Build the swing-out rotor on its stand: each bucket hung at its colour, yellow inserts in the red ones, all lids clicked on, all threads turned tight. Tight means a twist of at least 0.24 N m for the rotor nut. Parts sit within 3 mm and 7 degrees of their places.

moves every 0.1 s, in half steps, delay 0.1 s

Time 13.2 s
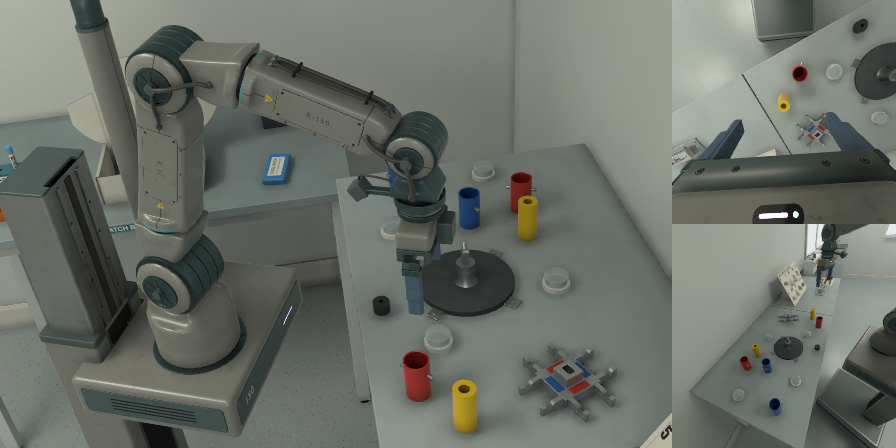C537 R509706495500600500528501596110e429627524

hold
B497500504
B489500515
B478499532
R496498504 B468499549
B459498560
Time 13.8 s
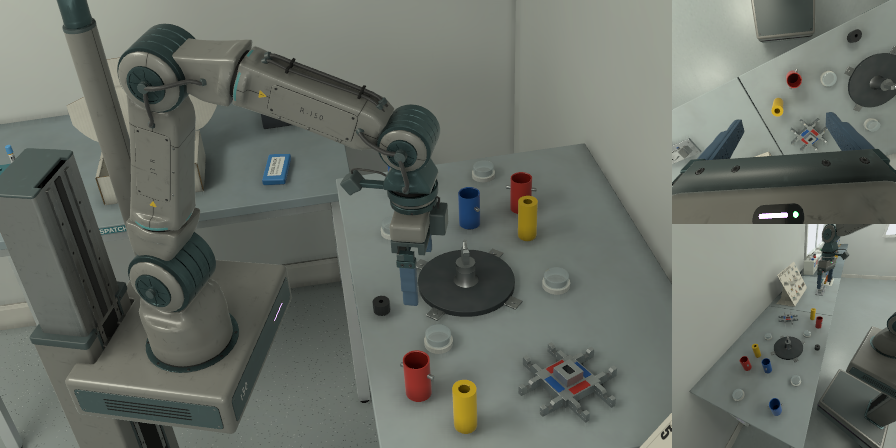C537 R506706503499600500522500597110e426627527

B453497567
B449496573
R499498501 B448496575
B450496571
B454497565
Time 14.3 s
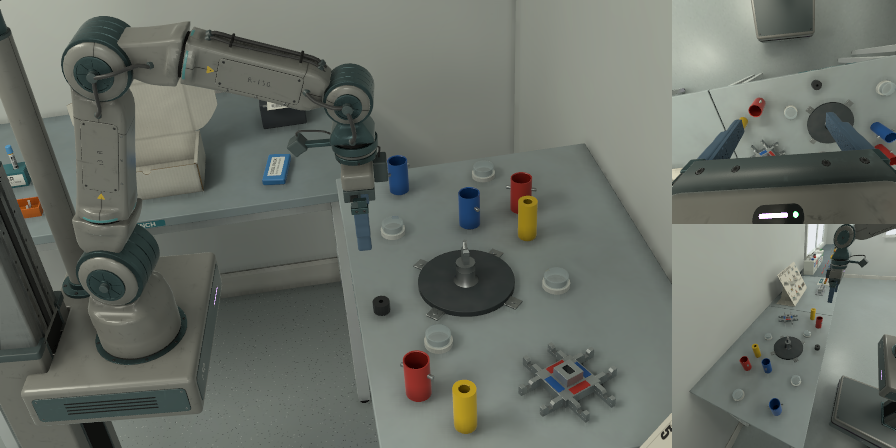C537 R485706537500600499497501600110e403627538

B460498556
B468498544
R503502497 B478499531
B490499515
R504502496 B502499509
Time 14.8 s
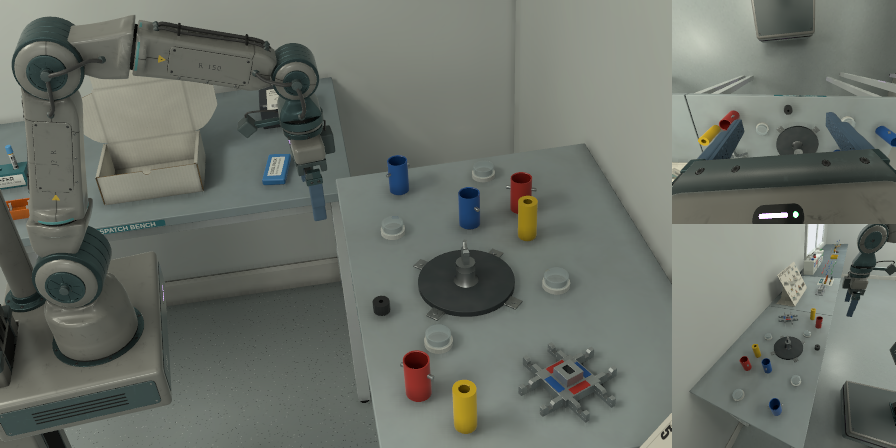C537 R467706555500600499480501598110e383627543

B516500520
R501500501 B529500540
B540502559
R503502506 B546503569
B548503572
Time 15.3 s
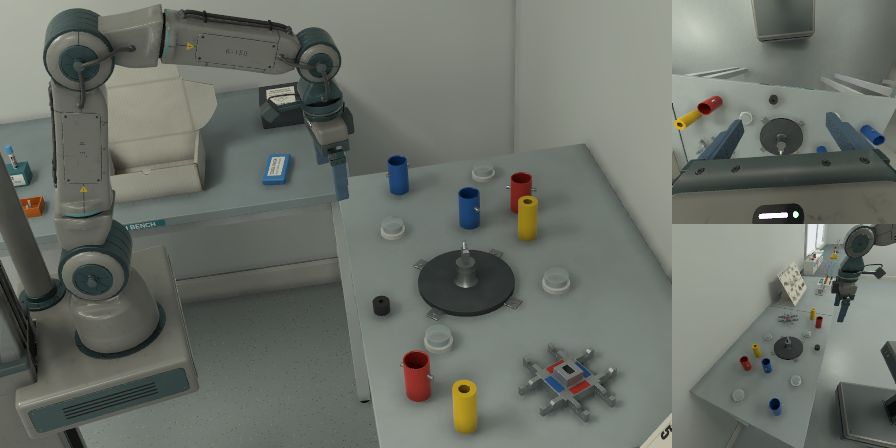C537 R477706571500600500469500595110e392627548

B545503565
B538502555
B527501540
R497498497 B514501521
R499498496 B509501499
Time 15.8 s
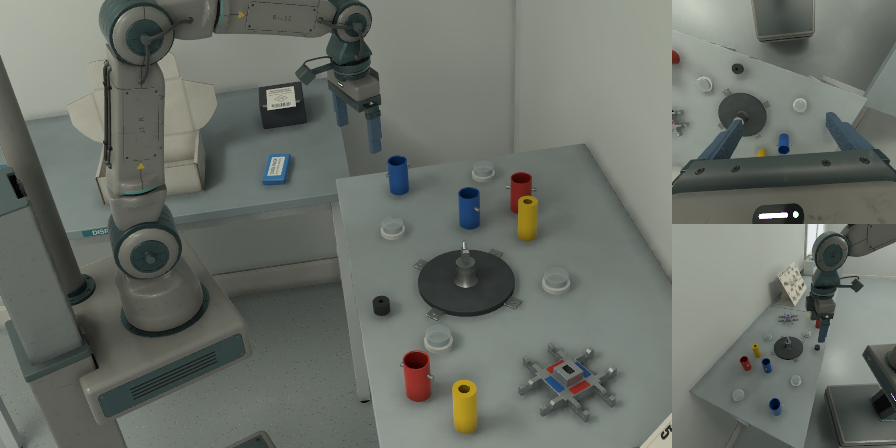C537 R487707602500600499451501587110e410627564

B515500475
R503500497 B527499454
R507504499 B537498442
B540498442
R501500499 B535499450
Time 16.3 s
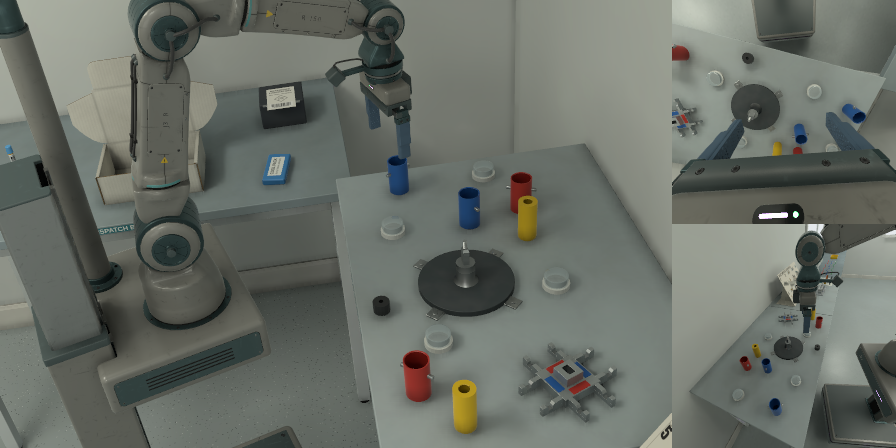C537 R503706592500600499462501593110e420627565

B525500465
B511500484
R496498501
hold
hold
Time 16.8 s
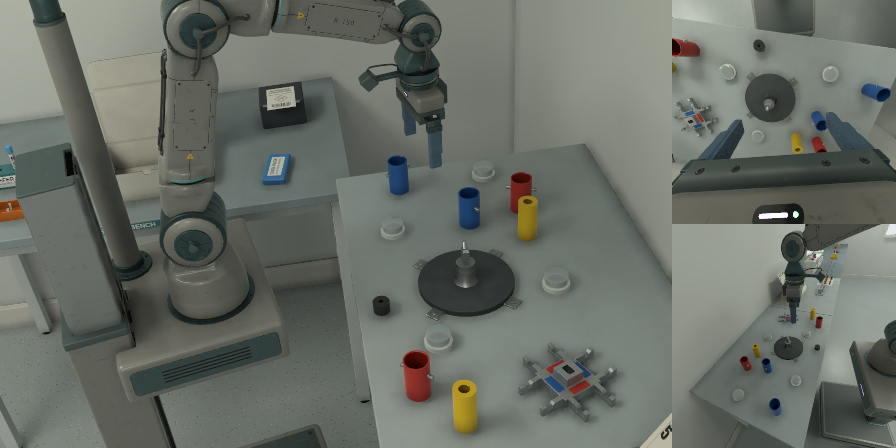C537 R514706585500600499470500596110e432627566

hold
hold
hold
R506490492
R513486479
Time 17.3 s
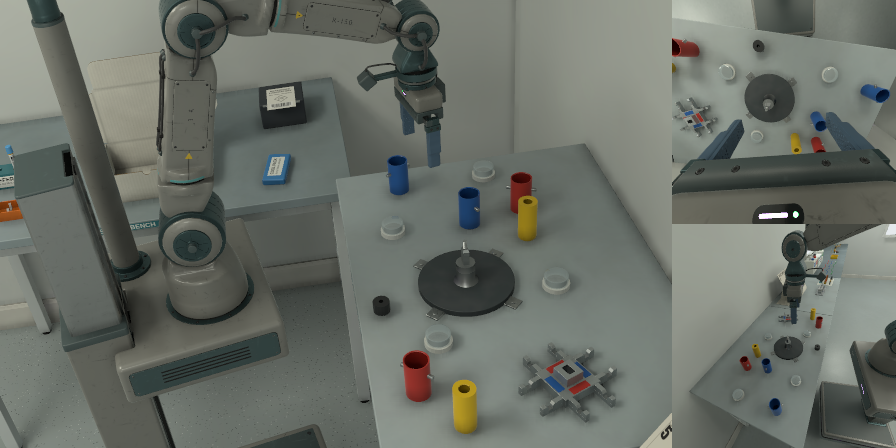C537 R514706586500600499470501595110e432627566

R530498453500498500500
R546520429500496500486
R558542411500494500500
R563556404500494500466
R561566403500494500500
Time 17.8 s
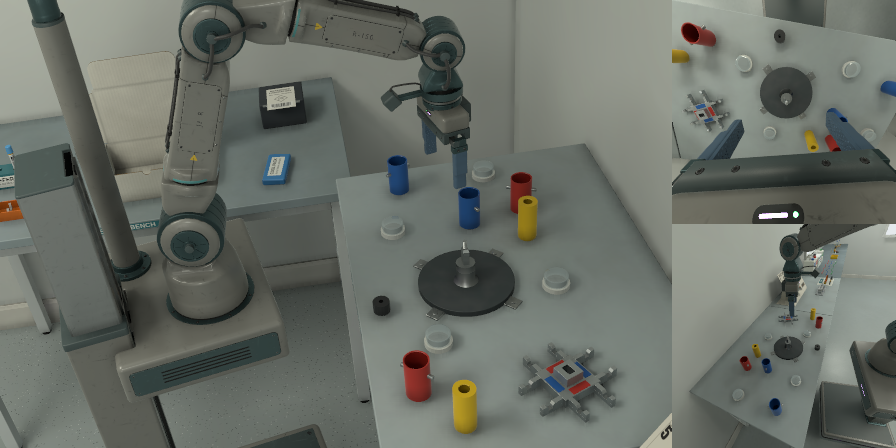C537 R525710570500600500467500594110e439628564

R560570404499492499460
R560572407500492497479
R560572407500492497487
R560576407500492500500
R558578408500490500500
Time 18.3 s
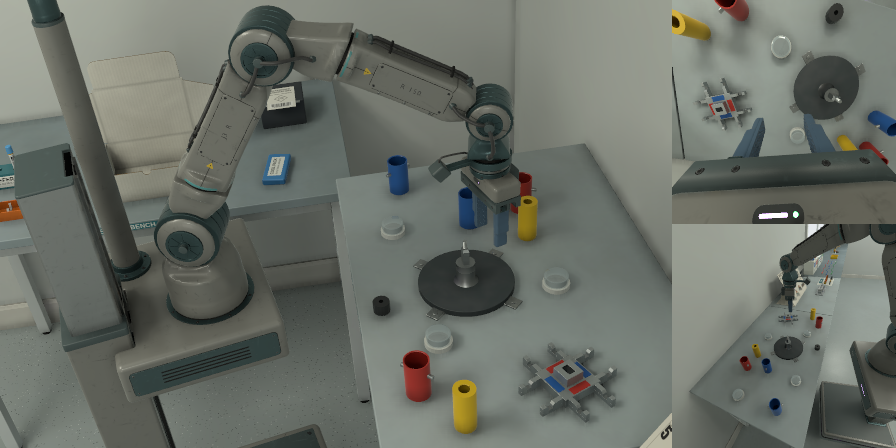C537 R541729545500600500461500592052e458637557

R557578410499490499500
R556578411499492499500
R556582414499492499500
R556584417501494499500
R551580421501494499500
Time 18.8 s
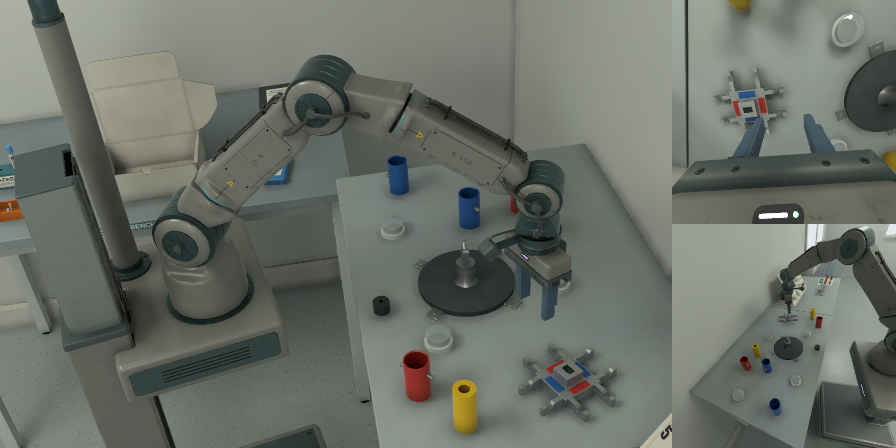C537 R556750522499600500453500588052e478653545

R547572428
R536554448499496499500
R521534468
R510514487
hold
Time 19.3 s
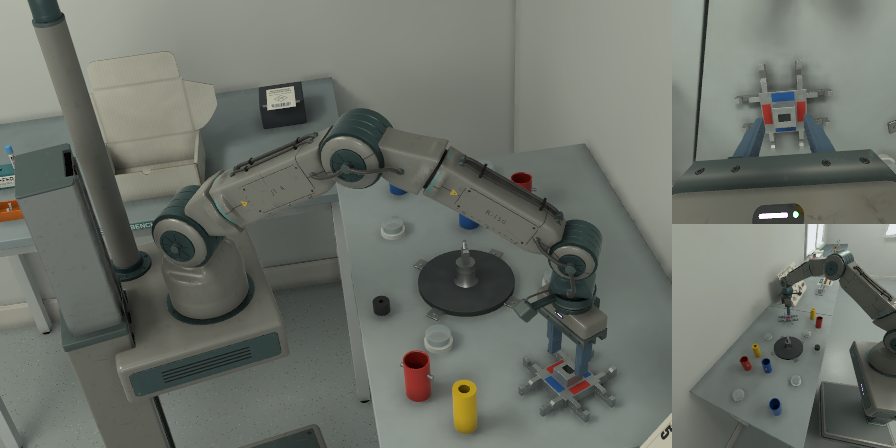C537 R565765507500600500450499587052e489671535

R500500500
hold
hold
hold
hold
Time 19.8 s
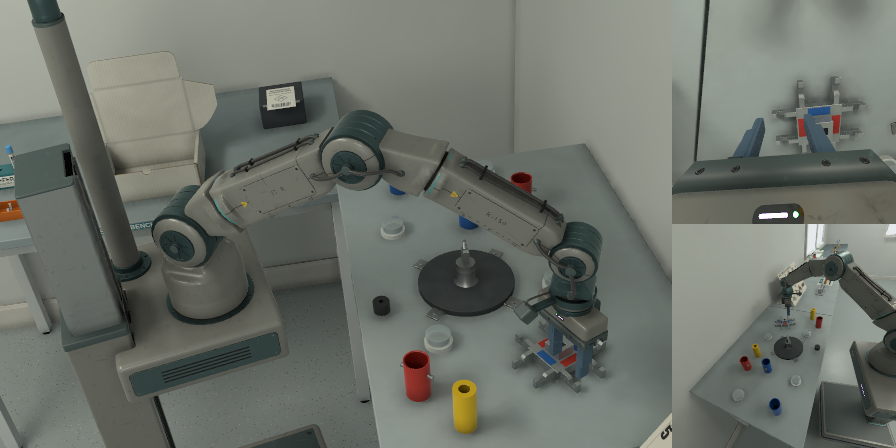C537 R565765507500600500451500587052e490672534

hold
R500492514
R500488534
R501494566500496500500
R500504588
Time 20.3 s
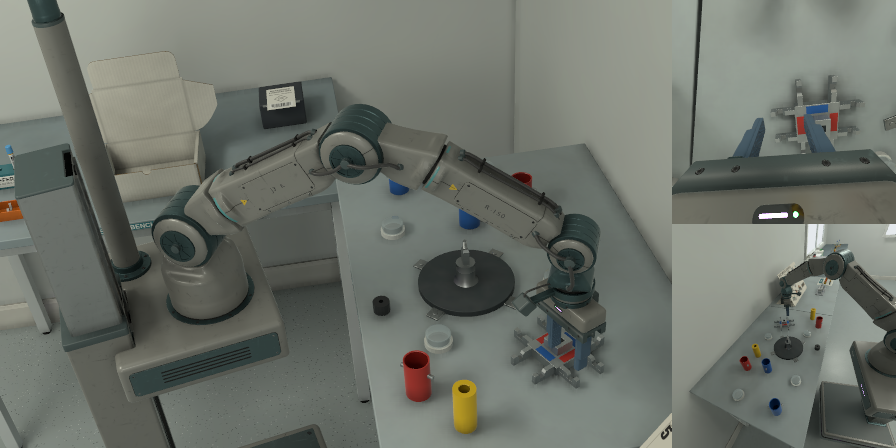C537 R565764512500600500450500587052e489670536

R500508579500496500500
R498506552
R498504524
R500502508
hold
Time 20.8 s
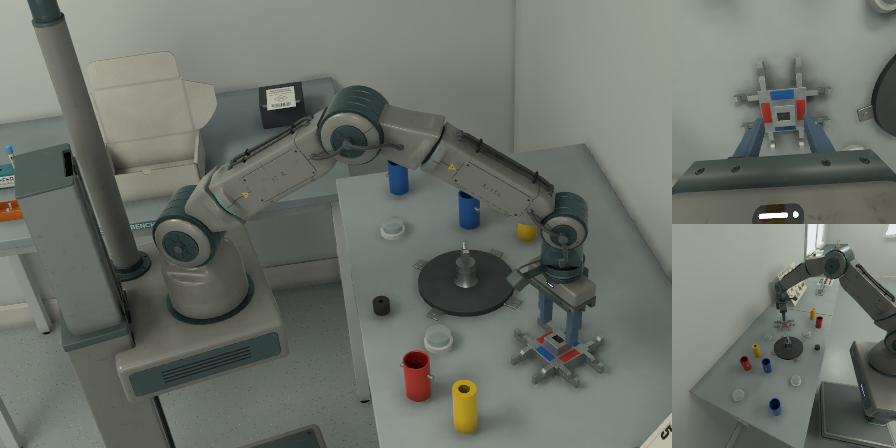C537 R565765526500600500448500586052e489666544

hold
R500518500
R499536499
R499540499
R500532500
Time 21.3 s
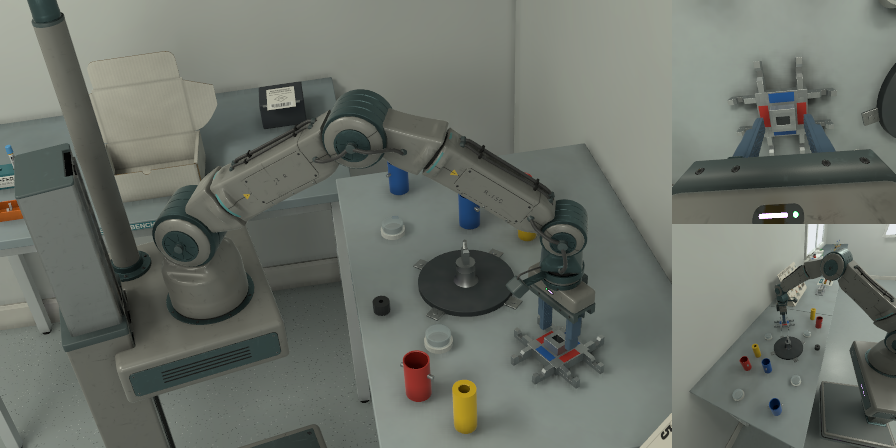C537 R565770526500600500448500586052e490668544

R500520500
R500512500
hold
hold
R500500500500498500460
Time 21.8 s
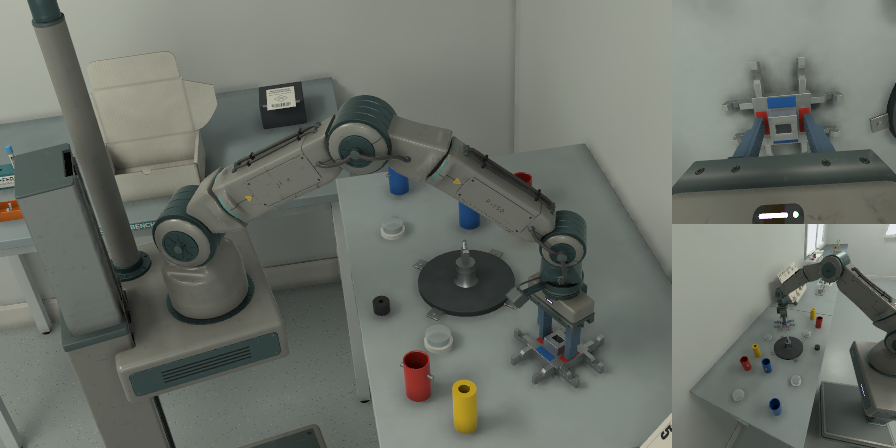C537 R565774526500600500448500586052e491671543

R500500500500498500460
R500500500500500500460
R500500500500500500490
R500500500500500500490
R500500500500500500490
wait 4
R499482501500502500500
R497460506500504500500
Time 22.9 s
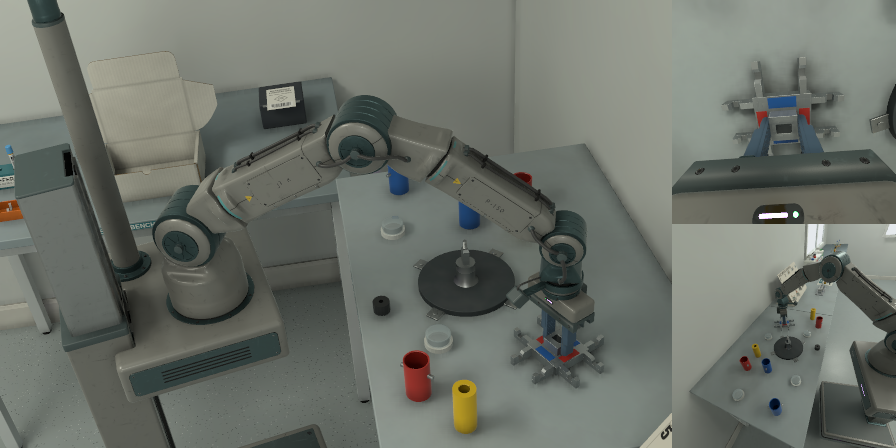C537 R565774526500600500448500585034e491671543

R489426520500508500500
R476402538500514500500
R460398562500520500500
R447410580500524500500
R437428596500526500500
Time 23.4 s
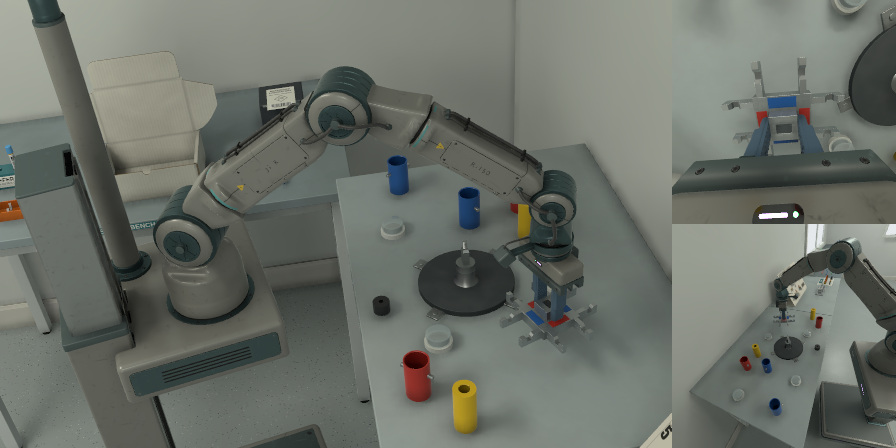C537 R560756534500600500457500590034e483658549

R433444603500528500500
R429460610500530500500
R427474611501528501500
R429488607500524503500
R436500597500518503500
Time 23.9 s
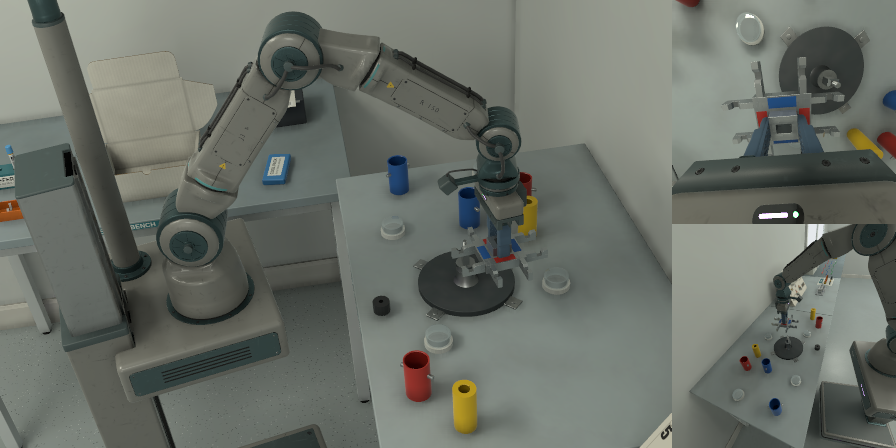C537 R542743561501600500481500598034e466641564

R453506572500512500500
R470508547
R486504520
R496502507501500501500
hold
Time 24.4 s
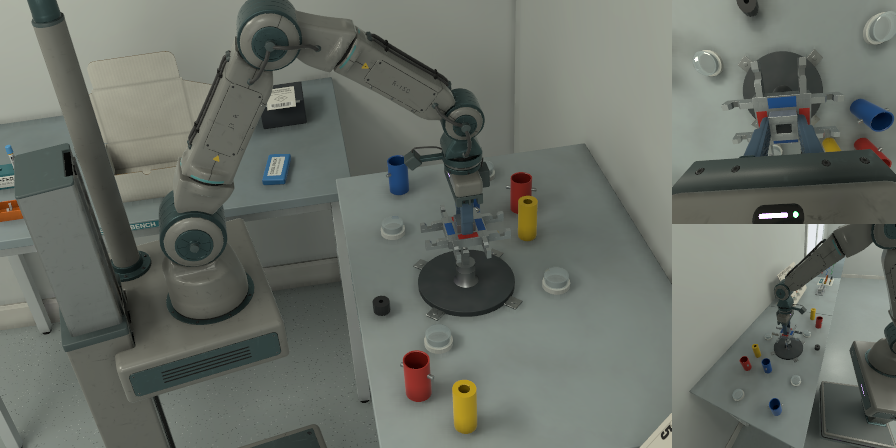C537 R531744577500600500490500599034e458637570

hold
R499506496
R496516493
R497524494
R499524499
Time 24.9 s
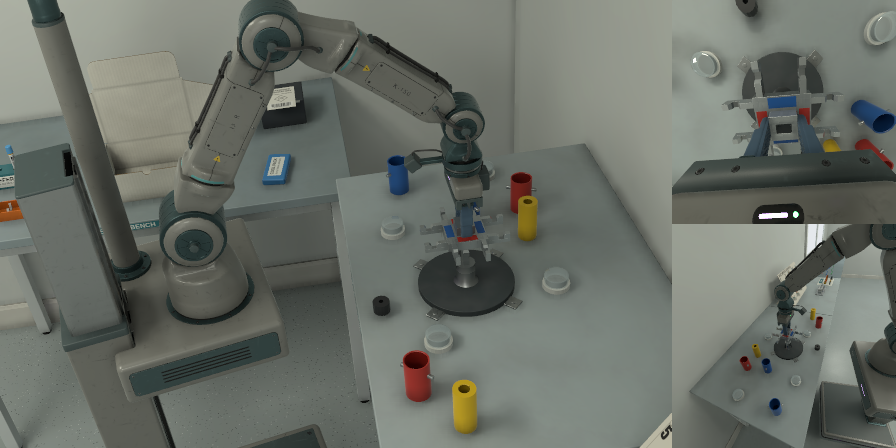C537 R531746577500600500490500600034e459637570

R500522500
R500518500
R500518500
R500518500
R500520500
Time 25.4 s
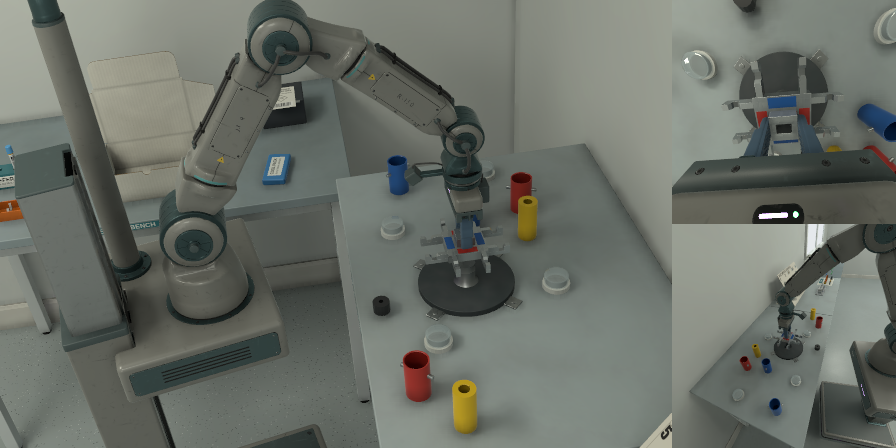C537 R531752576500600500490500600034e462639570

R499522499
R499522499
R497520500
R499516501
R499512501
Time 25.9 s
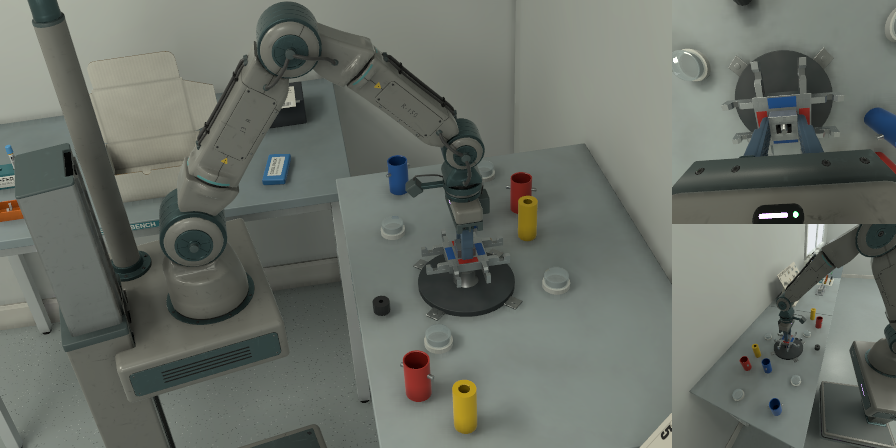C537 R531759576500600500490500600034e465641571

hold
hold
R499502499500500500511
hold
hold
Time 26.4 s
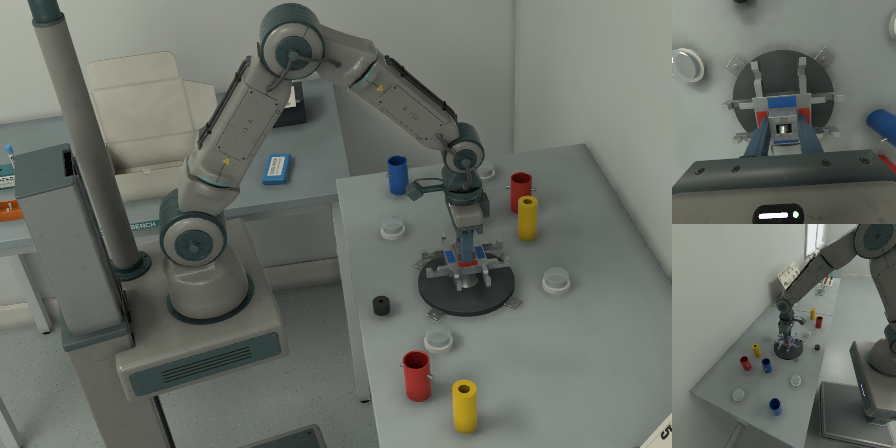C537 R531760576500600500490500600044e466642571

hold
hold
hold
R500484500
R497468500500498500500
R483458494500492500500
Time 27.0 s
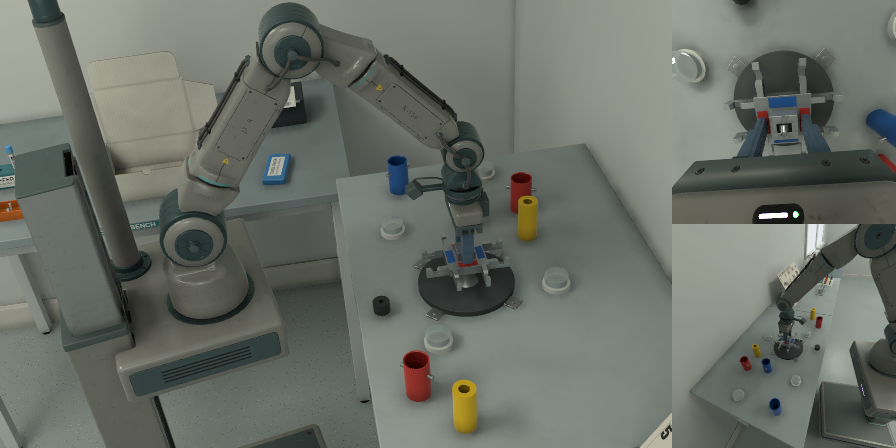C537 R531758576500600500490500600045e466642571

R462462487500482500500
R429480474500464500500
R401502466500446500503
R387524460500432500500
R387538460500428500500
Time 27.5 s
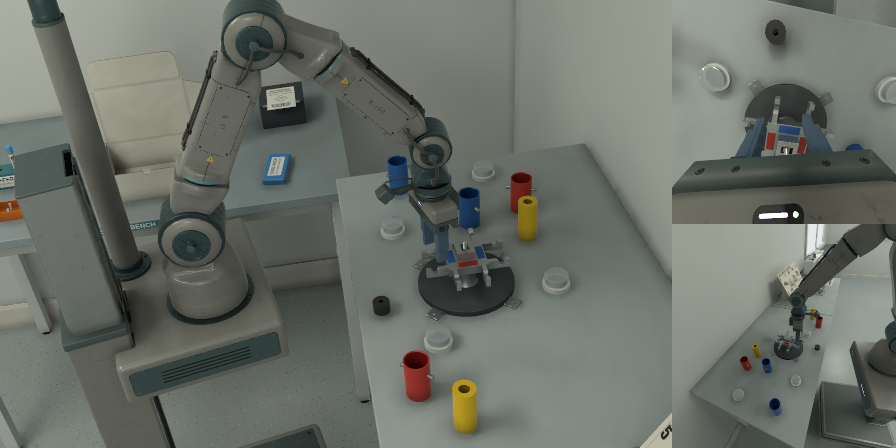C537 R514754571500600500460500592048e453634566

R396550463499434501500
R410554468499446501500
R436546478500464500500
R462532487500482500500
R483516494
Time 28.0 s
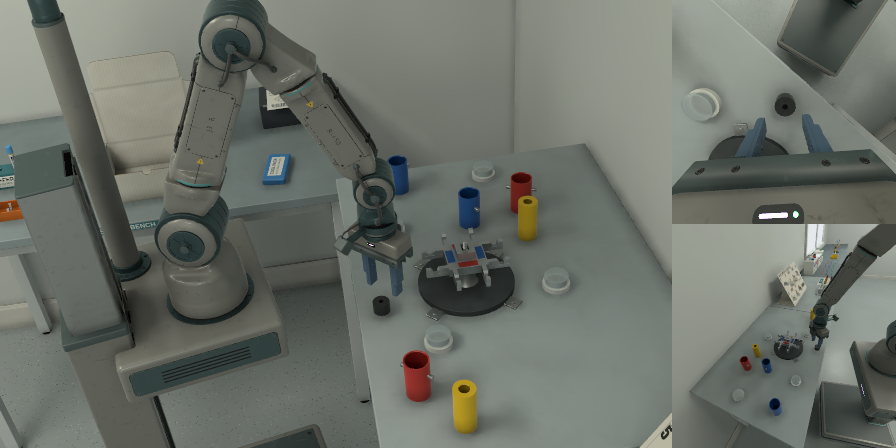C537 R491766562501600500422500563048e447631560

R496506499499498501500
hold
R500500500500500500500
hold
R500502500
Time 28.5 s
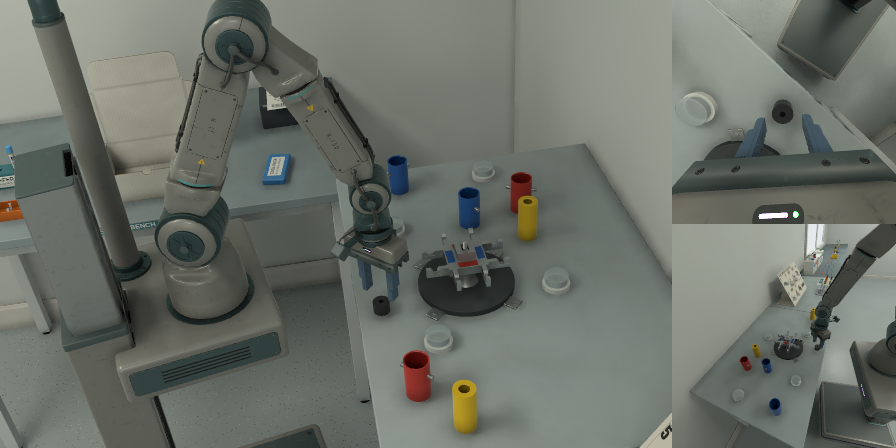C537 R490767562500600500421500562048e448632560

R500520497
R499540493
R497544494
R499536499
R500522500
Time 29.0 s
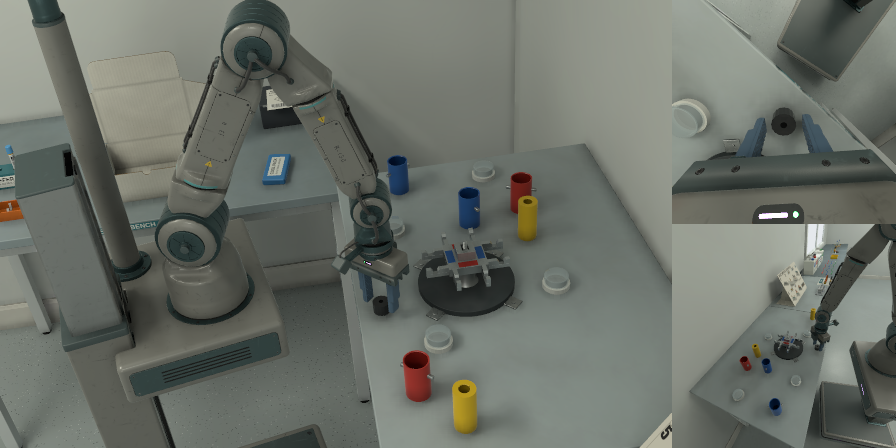C537 R490775561500600500421500562048e454635560

R501512499
hold
R500502500
R500500500500500500460
R500500500500500500460
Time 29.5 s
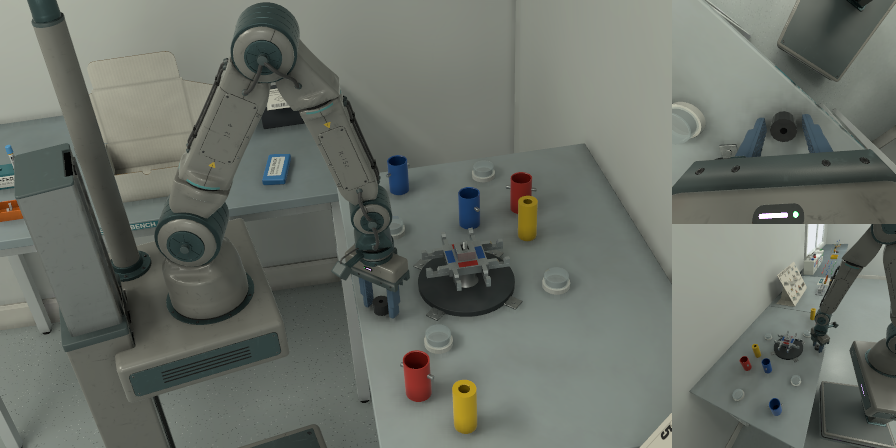C537 R490777561500600500421500562048e458636560

R500500500500500500464
hold
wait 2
R500492500
R500482500500498500500
R504468501500490500500
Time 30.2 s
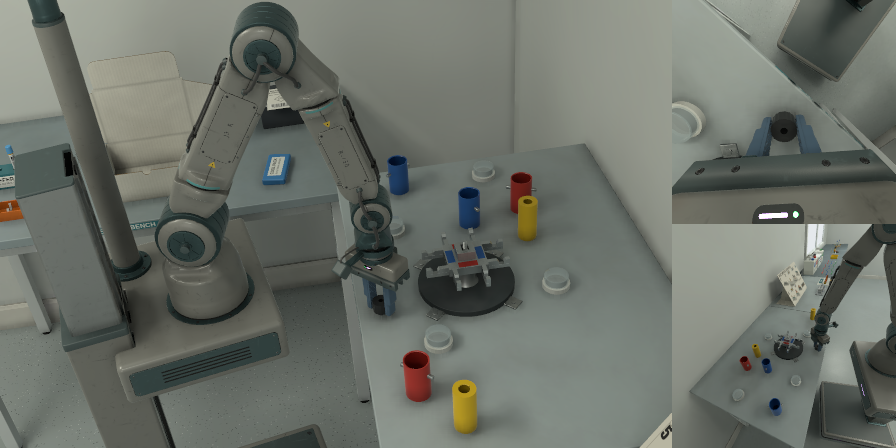C537 R490776561500600500421500561031e458636560

R510456504500480500500
R523442509500464500500
R532434513500452500500
R548434517500440500500
R556440520500432500500
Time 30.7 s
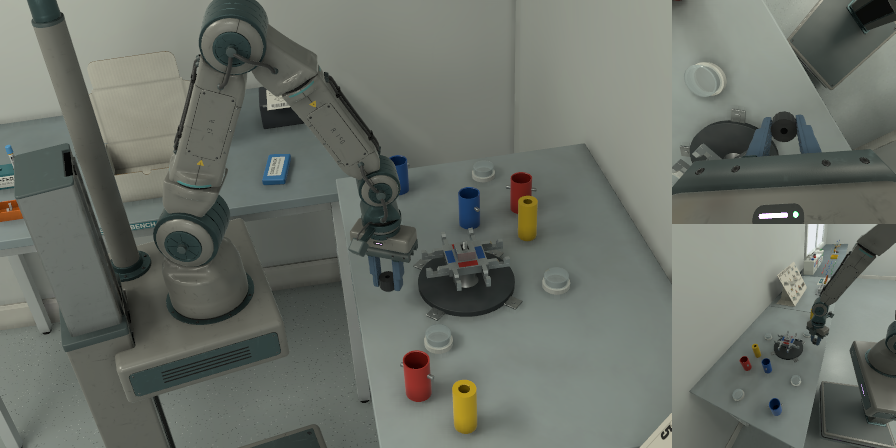C537 R495762563500600500407500536031e447631559

R565448523500426500500
R568454526500424500500
R572460527500424500500
R575466527501428499500
R575476527501434499500
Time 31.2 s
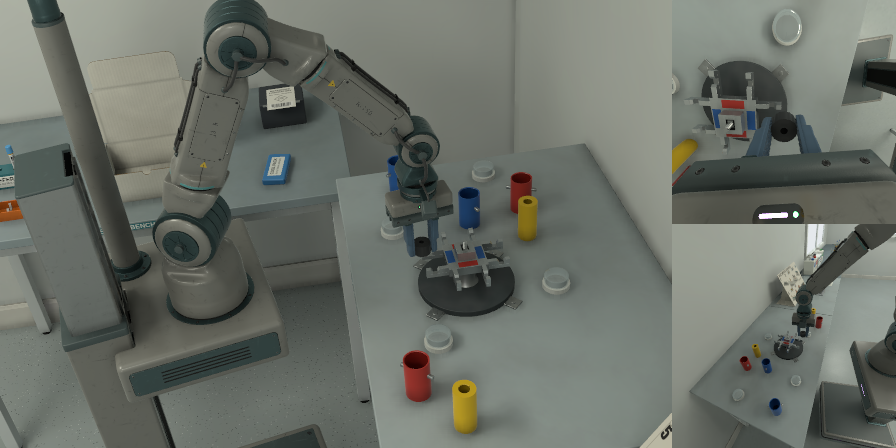C537 R513750570500600500405500469031e448632557

R573484526500442500500
R565494523500456500500
R551502520501470499500
R532506513501482499500
R520508509500490500500
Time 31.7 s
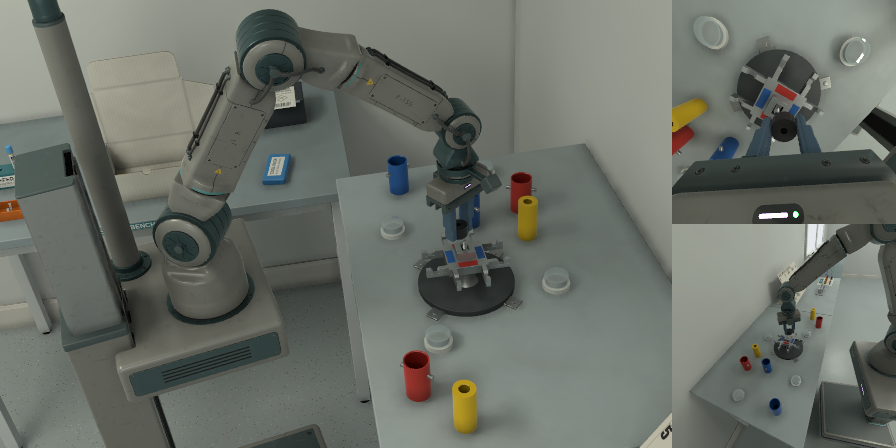C537 R528747575500600500424500435031e460638555

R510506504
hold
hold
hold
hold
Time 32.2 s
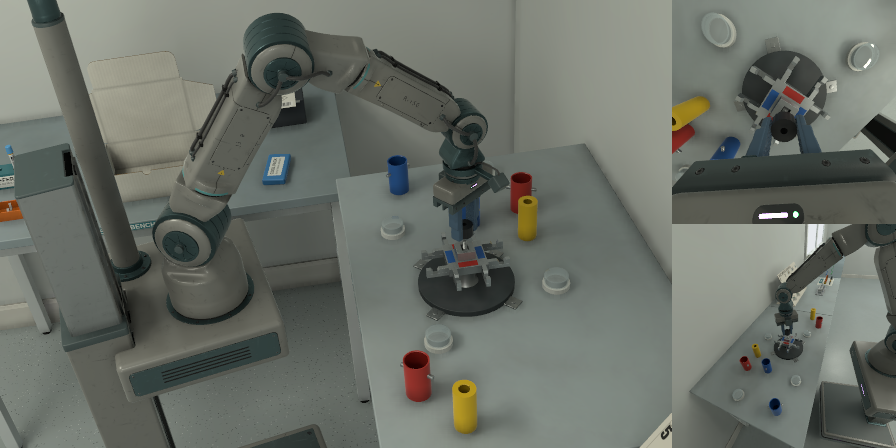C537 R531748577500600500427500431031e463639555

R500504500499500499500
R499508501496500499500
R499512501
R499512501
R499512499
R500510500
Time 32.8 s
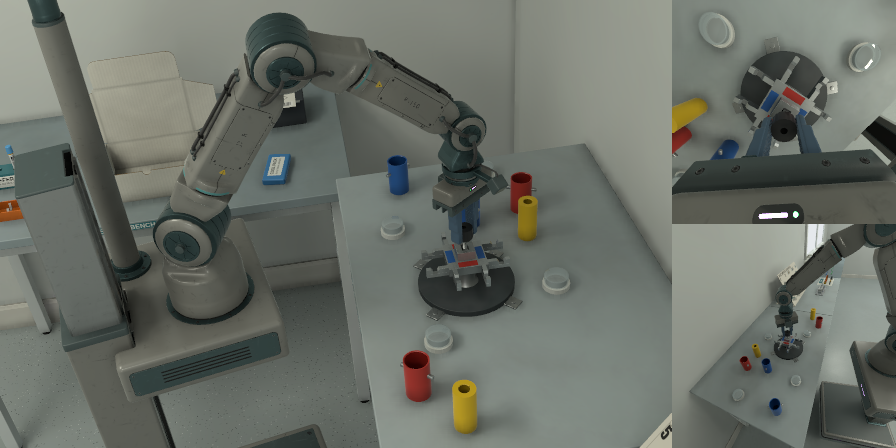C537 R531750577500600498427499432031e463640556

R500512500
R499510501
R499510501
R499510501
R499510501
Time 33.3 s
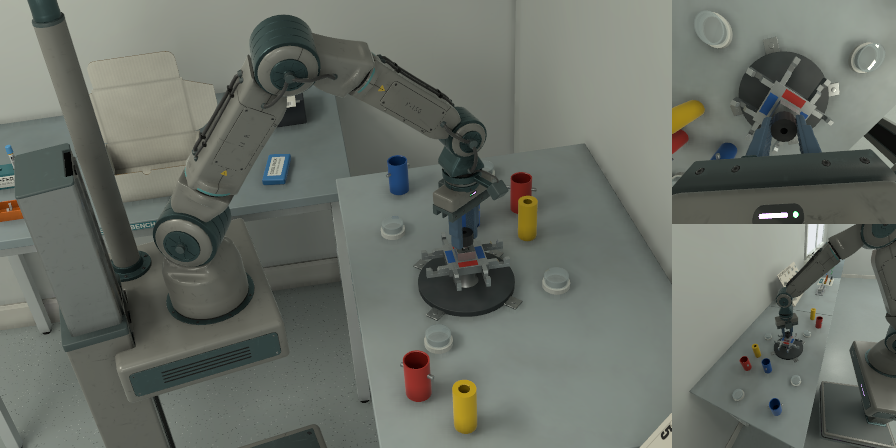C537 R531753576501600498427499432031e465641556

R499500501
hold
hold
hold
hold
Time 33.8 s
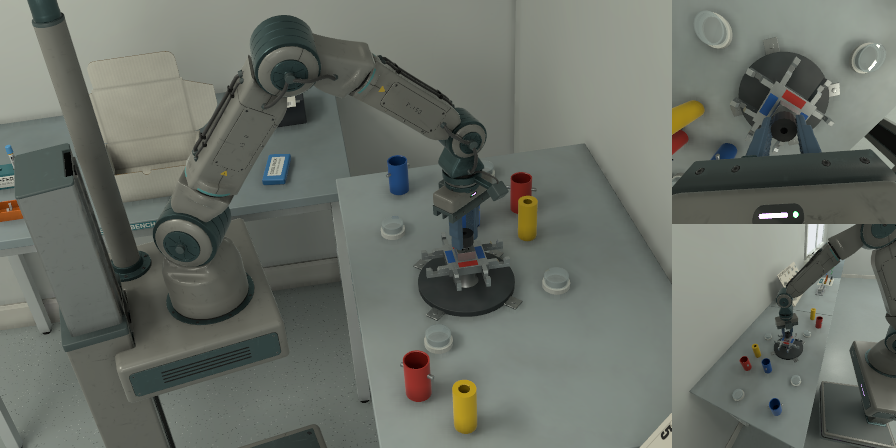C537 R531753576501600498427499432031e465641556

hold
R497500503499530501500
R497502503499566501500
R497502503499594501500
R497502503500610503500
R497502503501620501500
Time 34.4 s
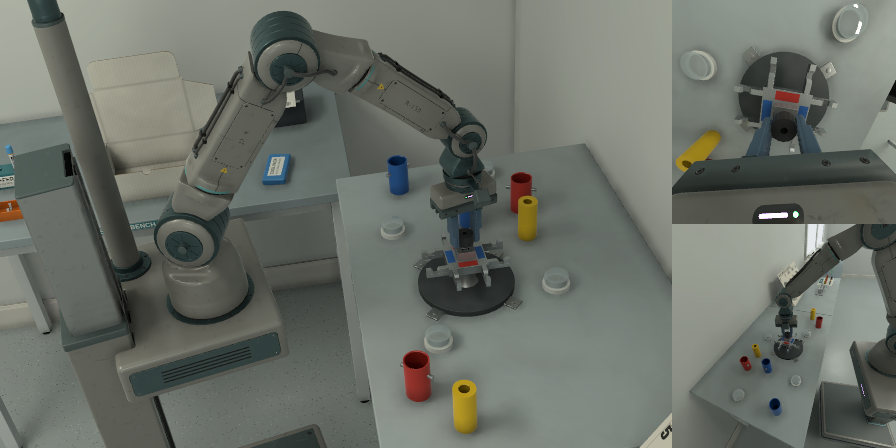C537 R531753576500600498403499475031e465640559

R497502503501622501500
R497502503500622503500
R497502503501622501500
R499502504501622501500
R497502506501620501500
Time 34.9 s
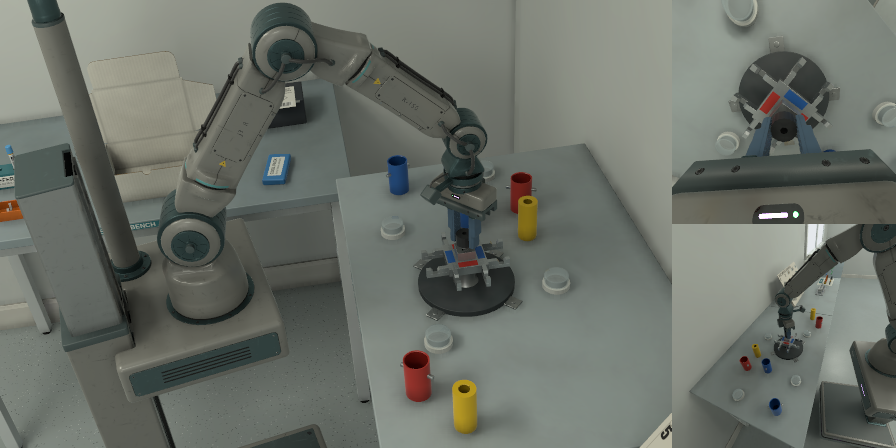C537 R531753576499600499433500574031e464640566

R497502506501620501500
R499502504503622503500
R499502504503622500500
R499502504503622500500
R499502504503622500500
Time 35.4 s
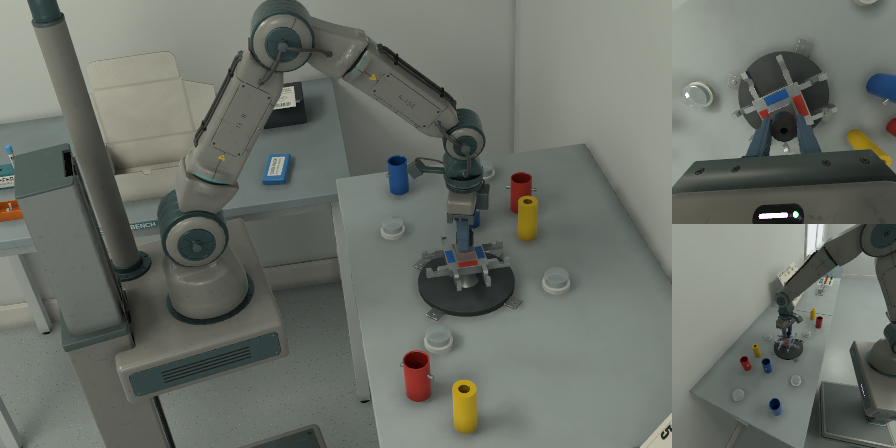C537 R531753576499600500534500594031e463640574

R499502504503622500500
R500502506503620500500
R500502506503620500500
R500502506501622499500
R500502506503622497500
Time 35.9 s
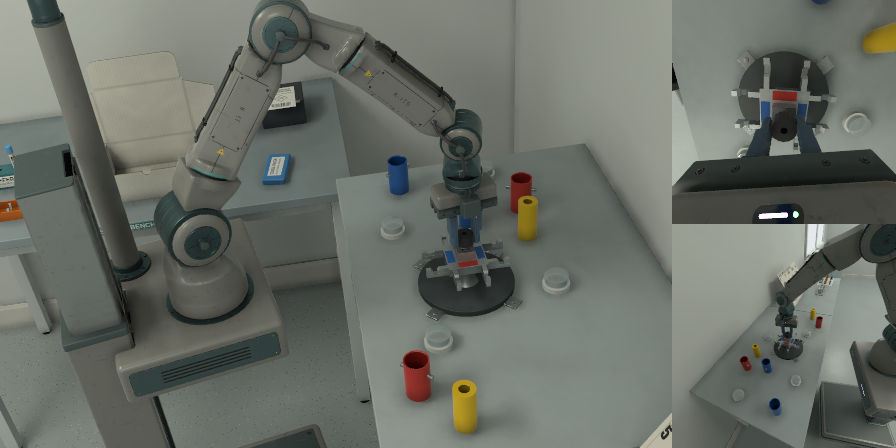C537 R531753576500600501599500514031e462641582

R500502506503622497500
R500502506501618499500
R501500504501602499500
R501500504500580497500
R501500504500546497500
